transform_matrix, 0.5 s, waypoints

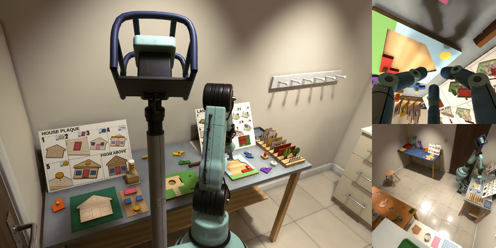R 354 -274 94, 32 -31 -90, 95 18 27, 25, tips 0 -21 147, 18 10 146, -18 10 147. Base. Camera -640 329 893, 83 -29 -47, -30 -95 6
matrix: -0.077 0.945 0.318 0.354 0.935 0.179 -0.306 -0.274 -0.347 0.273 -0.897 0.094; gripper: 0.025; thumb: 0.000 -0.021 0.147; index: 0.018 0.010 0.146; middle: -0.018 0.010 0.147
base: 0.000 0.000 0.000

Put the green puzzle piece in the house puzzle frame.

matrix: 0.342 0.903 0.259 0.423 0.940 -0.327 -0.099 -0.126 -0.005 0.277 -0.961 0.082; gripper: 0.026; index: 0.019 0.010 0.146; middle: -0.018 0.010 0.146
